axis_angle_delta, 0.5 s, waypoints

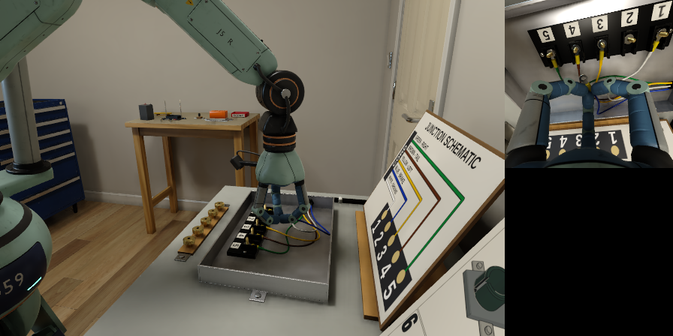R 517 211 44, 1 0 -100, 64 77 0, 3, tips 0 -10 132, 11 6 132, -6 2 132. Base. Camera 622 -348 343, -26 91 -31, 96 26 -3

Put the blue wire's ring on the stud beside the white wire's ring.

position: -3.0 6.3 -0.3; rotation: 0.01 0.02 -1.00 18.0; gripper: 0.0; thumb: 0.0 0.2 -0.1; index: -0.5 -0.2 -0.2; middle: 0.3 -0.1 -0.3
